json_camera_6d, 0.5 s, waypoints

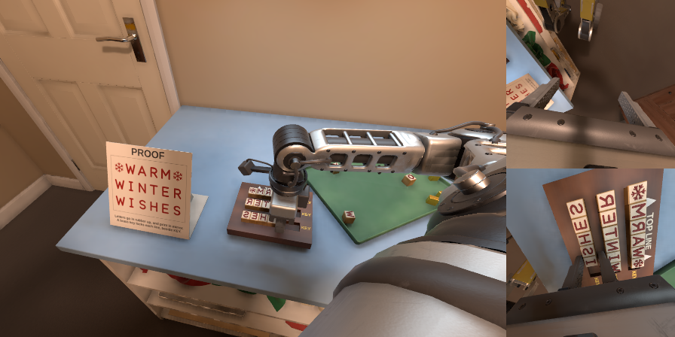R 63 119 512, -1 73 68, 20 -67 72, 28. L -298 147 131, 0 73 68, -79 42 -44, 110. Base. Head -37 43. Camera 474, 0 -73 -68
{"right": {"position": [0.063, 0.119, 0.512], "rotation": [-0.980, -0.140, 0.140, 0.198, -0.669, 0.716], "gripper": 0.028}, "left": {"position": [-0.298, 0.147, 0.131], "rotation": [0.608, 0.541, -0.582, -0.794, 0.415, -0.444], "gripper": 0.110}, "base": [0.000, 0.000, 0.000], "head": [-0.653, 0.751]}

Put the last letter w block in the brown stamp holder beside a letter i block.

{"right": {"position": [0.066, 0.099, 0.494], "rotation": [-0.977, -0.145, 0.158, 0.215, -0.668, 0.712], "gripper": 0.032}, "left": {"position": [-0.298, 0.147, 0.131], "rotation": [0.608, 0.541, -0.581, -0.794, 0.415, -0.444], "gripper": 0.110}, "base": [0.000, 0.000, 0.000], "head": [-0.653, 0.751]}
